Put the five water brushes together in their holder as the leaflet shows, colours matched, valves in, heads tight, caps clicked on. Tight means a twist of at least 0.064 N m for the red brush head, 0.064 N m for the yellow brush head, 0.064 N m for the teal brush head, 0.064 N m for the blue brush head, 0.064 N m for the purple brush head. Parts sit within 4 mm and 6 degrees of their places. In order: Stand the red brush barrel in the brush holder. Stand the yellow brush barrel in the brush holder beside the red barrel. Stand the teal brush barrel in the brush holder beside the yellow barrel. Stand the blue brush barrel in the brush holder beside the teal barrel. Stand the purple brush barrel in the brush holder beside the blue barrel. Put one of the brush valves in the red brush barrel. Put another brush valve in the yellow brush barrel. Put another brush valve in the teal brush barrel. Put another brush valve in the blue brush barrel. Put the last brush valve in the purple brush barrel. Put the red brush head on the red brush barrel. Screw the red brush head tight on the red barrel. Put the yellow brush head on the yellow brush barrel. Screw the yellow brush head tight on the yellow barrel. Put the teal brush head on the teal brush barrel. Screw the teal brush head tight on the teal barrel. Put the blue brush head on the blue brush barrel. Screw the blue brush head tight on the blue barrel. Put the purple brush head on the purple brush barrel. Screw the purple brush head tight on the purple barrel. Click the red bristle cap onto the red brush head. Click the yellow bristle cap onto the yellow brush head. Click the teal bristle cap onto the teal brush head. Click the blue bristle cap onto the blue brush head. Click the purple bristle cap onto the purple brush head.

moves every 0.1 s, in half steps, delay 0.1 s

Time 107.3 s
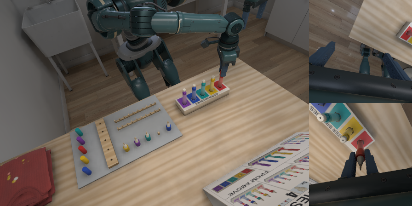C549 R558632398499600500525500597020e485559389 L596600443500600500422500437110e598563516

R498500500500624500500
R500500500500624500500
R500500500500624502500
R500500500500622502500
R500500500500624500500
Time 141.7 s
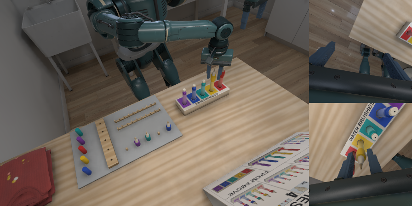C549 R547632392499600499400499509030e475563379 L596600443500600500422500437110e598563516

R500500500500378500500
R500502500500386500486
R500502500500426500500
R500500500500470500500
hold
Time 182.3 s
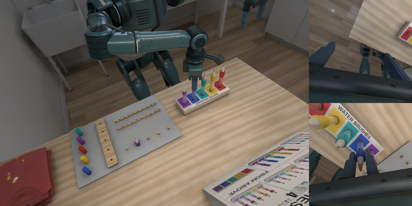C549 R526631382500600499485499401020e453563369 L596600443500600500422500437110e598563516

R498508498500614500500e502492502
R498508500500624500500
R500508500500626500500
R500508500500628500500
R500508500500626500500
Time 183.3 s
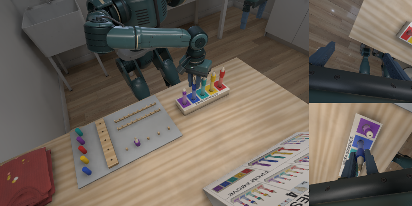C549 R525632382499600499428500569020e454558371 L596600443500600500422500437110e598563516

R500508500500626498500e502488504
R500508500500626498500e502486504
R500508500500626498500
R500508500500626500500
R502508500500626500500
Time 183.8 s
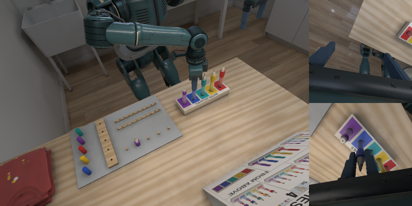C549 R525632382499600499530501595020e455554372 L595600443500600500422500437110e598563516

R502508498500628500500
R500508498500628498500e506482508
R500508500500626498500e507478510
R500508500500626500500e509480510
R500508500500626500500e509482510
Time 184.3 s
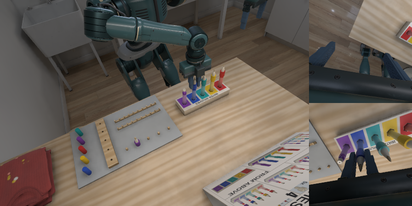C549 R525632382499600499599501514020e456549374 L596600443500600500422500437110e598563516

R500508500500626500500e507482510
R500508500500626498500e509480512
R500508500502628498500e509476514
R500508500502618498500e511480513
R500508500500576500500e508490508
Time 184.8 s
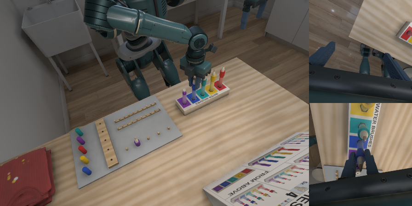C549 R525632382499600499557500418020e458543377 L595600443500600500422500437110e598563516

R500508500500532500500
hold
hold
R500504500500500500510
R500500500500492500500
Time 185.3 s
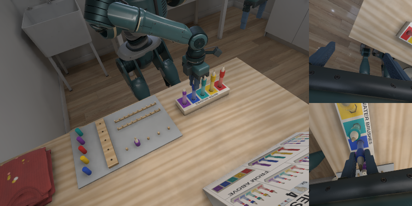C549 R525632382499600499546499411026e459543377 L596600443500600500422500437110e598563516

R500498500500452500500
R500496500500406500500
R500500500500382500500
R500500498500378500500
R500500500500378500500
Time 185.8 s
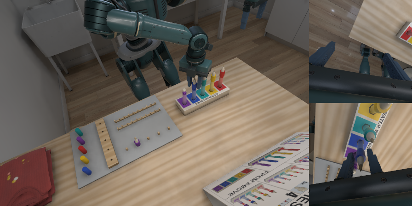C549 R525632382499600499595500469030e456548375 L596600443500600500422500437110e598563516

R500500500500376500500e496516492
R500500500498376500500
R500500500498376500500
R500500500500378500500
R500500500500378502500
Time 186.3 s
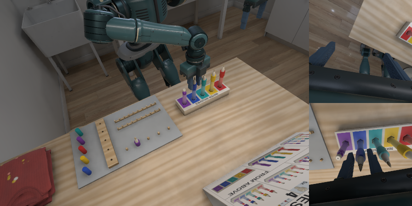C549 R525632382499600499569501572030e455553372 L596600443500600500422500437110e598563516

R500500498500376502500
R500500500500376500500e498512496
R500500498500378500500
R500500500498378500500
R500502500500378500500
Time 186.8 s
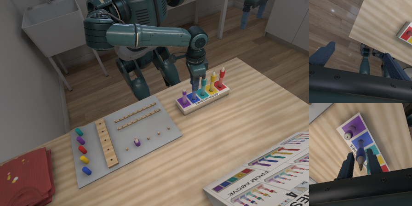C549 R525632382499600499465501594030e454557371 L596600443500600500422500437110e598563516

R500500500500376500500e496512496
R500500500500376502500
R500500500500376502500
R500500500500378500500e500508498
R500500500500378500500
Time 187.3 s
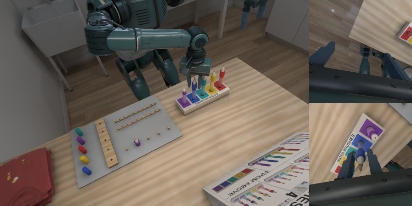C549 R525632382499600499400499510030e453560370 L596600443500600500422500437110e598563516

R500500500500376500500
R500502500500384500486
R500500498500428500500
R500500500500472500500
R500500500500496500493
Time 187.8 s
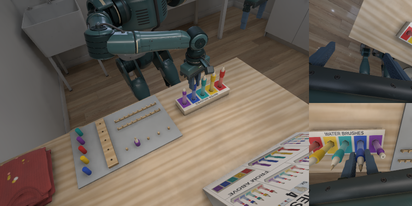C549 R525632382499600499422499437020e453562369 L596600443500600500422500437110e598563516

R500500500498508500500
R500500500500550500500e502492502
R500500500500594500500
R500500500500618500500
R500500500500622500500e502484504
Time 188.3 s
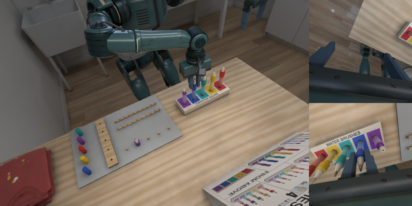C549 R525632382499600499401499488020e453561370 L596600443500600500422500437110e598563516

R500500500500624498500
R500500500500624498500
R502500500500622498500
R502500500500624498500
R502500500500624498500e504482506
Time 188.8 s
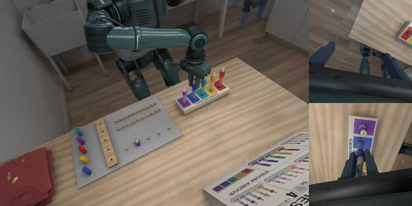C549 R525632382499600499446500584020e454558371 L596600443500600500422500437110e598563516

R500500500500624500500
R500500500500624500500
R500500500500624498500
R500500500500622498500
R500500500500622500500e506480508
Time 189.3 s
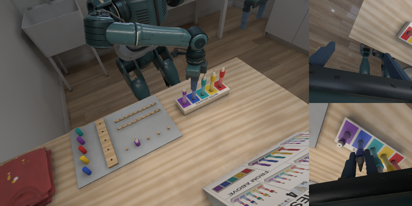C549 R525632382499600499553501585020e454554372 L596600443500600500422500437110e598563516

R500500500500624500500
R502500500500624500500
R500500500500624500500
R500500500500622500500
R500500500500624498500e509476512
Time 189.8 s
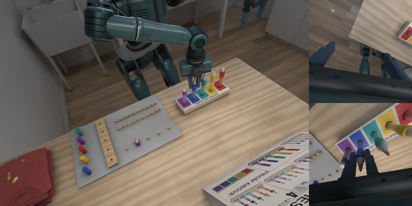C549 R525632382499600499599501490020e456549374 L596600443500600500422500437110e598563516

R500500500500624498500
R500500500500624500500
R500500500500616500500
R500500500500574500500
hold
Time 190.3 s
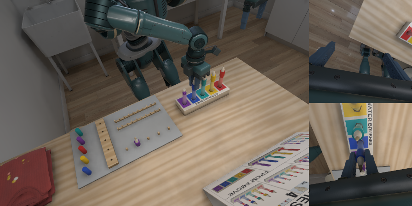C549 R525632382499600499547500412020e458544377 L596600443500600500422500437110e598563516

R500500500500504500500
hold
hold
R500500500500500500510
hold
hold
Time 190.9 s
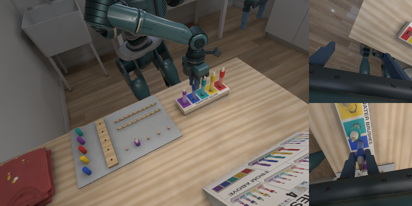C549 R525632382499600499545500411030e458544377 L596600443500600500422500437110e598563516

hold
R500500500500492500500
R500500500500450500500
R500500500500404500500
R500500500500382500500
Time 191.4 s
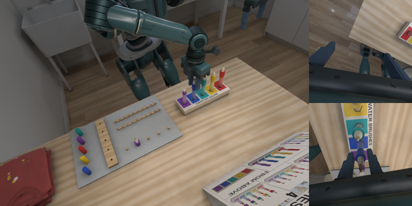C549 R525632382499600499573500431030e457546376 L596600443500600500422500437110e598563516

R500502500500378500500e493518490
R500500498500376500500
R500500498498376500500
R500500500498376500500
R500500502500376502500
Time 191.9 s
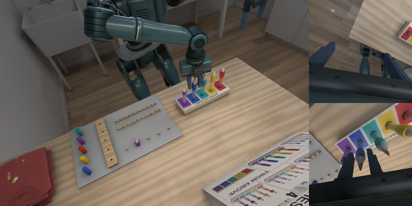C549 R525632382499600499593501536030e455551373 L596600443500600500422500437110e598563516

R500500500500378502500
R500500498500378500500e494512494
R500500500500376500500
R500500500500376500500
R500500500500376500500
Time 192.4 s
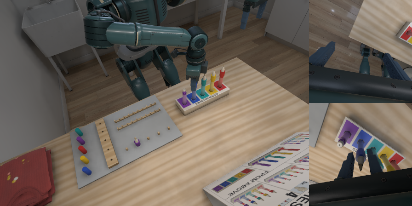C549 R525632382499600499509501600030e454556371 L596600443500600500422500437110e598563516

R500500500500378500500
R500500500498378500500e500508498
R500502500500376502500
R500500500500376502500
R500500500500376500500
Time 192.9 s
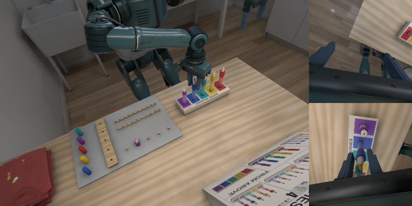C549 R525632382499600499414499552030e454559370 L596600443500600500422500437110e598563516

R500500500500376500500e498508498
R500502500500378502500
R500500500500378500500
R500500500500384500486
R500500498500426500500
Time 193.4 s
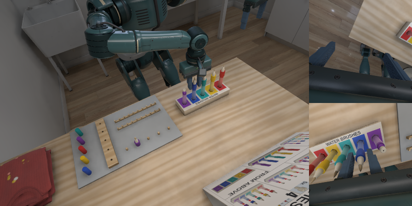C549 R525632382499600499415499447025e453562369 L596600443500600500422500437110e598563516

R500500500500472500500
hold
R500500500500508500500
R500500500500550500493e500488502
R500500500500596500504
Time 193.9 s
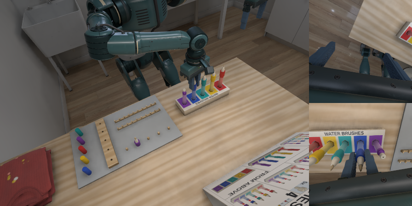C549 R525632382499600499414499449020e453562370 L596600443500600500422500437110e598563516

R500500500500618500500
R500500500500622500500
R500500500500622498500e502484504
R500500500500624498500
R502500500500624498500
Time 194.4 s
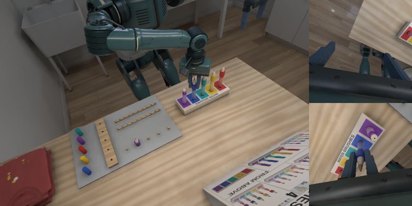C549 R525632382499600499415500553020e453559370 L596600443500600500422500437110e598563516

R502500500500622500500
R502500500500622500500
R500500500500624498500e502484504
R500500500498624498500
R502500500498624498500
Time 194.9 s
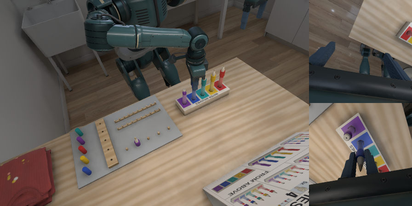C549 R525632382499600499510501599020e454556371 L596600443500600500422500437110e598563516

R502500498500624498500
R500500498500624498500e504480508
R500500498500622500500
R500500500500622500500
R500500500500624500500
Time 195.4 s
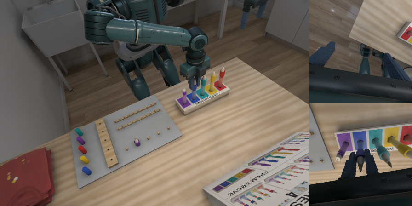C549 R525632382499600500594501534020e455551373 L596600443500600500422500437110e598563516

R500500500500624500500
R500500500500624500500
R500500500500622500500e511474513
R500500500500622500500
R500500500500614500500
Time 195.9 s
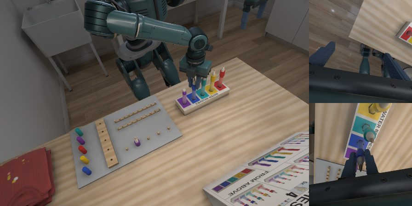C549 R525632382499600499572500430020e457546376 L596600443500600500422500437110e598563516

R500500500500574500500
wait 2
R500500500500500500500
hold
R500500500500500500510
hold
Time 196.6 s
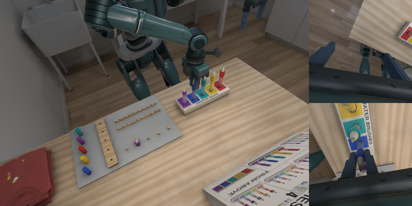C549 R525632382499600499545500411020e458544377 L596600443500600500422500437110e598563516

hold
hold
R500500500500492500500
R500500500500450500500
R500500500500406500500
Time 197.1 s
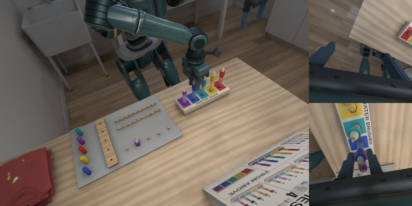C549 R525632382499600499551500414030e458545376 L596600443500600500422500437110e598563516

R500500500500382500500
R500500500498378500500
R500500500498378500500
R500500500500376500500e496516492
R500502500500376502500
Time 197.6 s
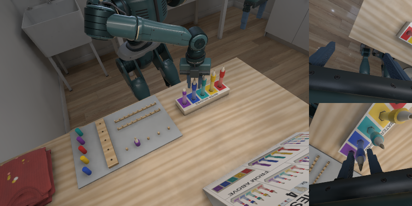C549 R525632382499600499600501502030e456551373 L596600443500600500422500437110e598563516

R500500498500376500500
R500500500500378500500
R500500500500378500500
R500500500500376500500e498512496
R500500498498376500500
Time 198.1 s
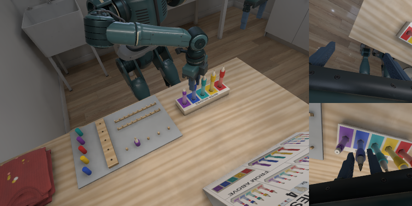C549 R525632382499600499542501591030e454555371 L596600443500600500422500437110e598563516

R500500500498376500500
R500500500500378502500
R500500500500378502500
R500500500500376500500e498506498
R500500500500376500500
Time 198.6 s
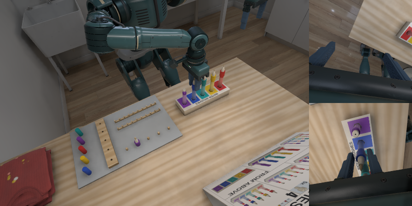C549 R525632382499600499436500577030e454559370 L596600443500600500422500437110e598563516

R500500500500378500500
R500502500500376502500
R500500500500376502500
R500500500500376500500e498506498
R500500500500386500486
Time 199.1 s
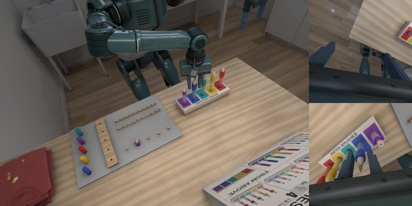C549 R525632382499600499403499476030e453562370 L596600443500600500422500437110e598563516

R500500500500426500500
hold
hold
R500500500500508500500
R500500500500546500493
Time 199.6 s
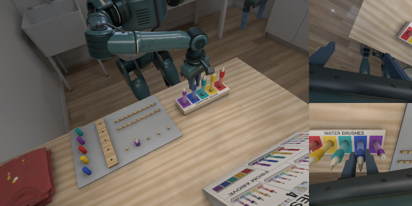C549 R525632382499600499422499437020e453562369 L596600443500600500422500437110e598563516

R500500500500588500504
R500500500500610500500
R500500500500612500500e502484504
R500500500500612498500
R500500500500614498500
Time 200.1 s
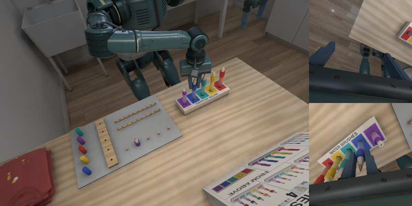C549 R525632382499600499401499515020e453560370 L596600443500600500422500437110e598563516

R500500500500614500500
R502500500500614500500
R502500500500612500500
R500500500498614498500e502484504
R500500500498614498500
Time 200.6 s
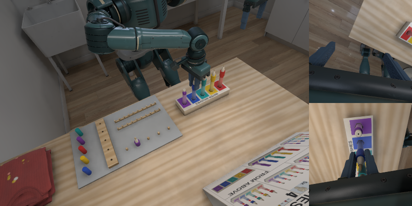C549 R525632382499600500462500592020e454558371 L596600443500600500422500437110e598563516

R500500498500614498500
R500500498500614500500
R502500498500614500500e506480508
R502500500498614500500
R500500500498614498500
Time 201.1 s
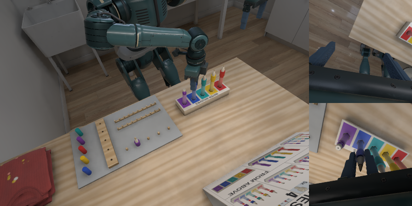C549 R525632382499600500560501580020e455553372 L596600443500600500422500437110e598563516

R500500500500612498500
R500500500500612500500
R500500500500614500500
R500500500500616500500e507478510
R500500500500614500500
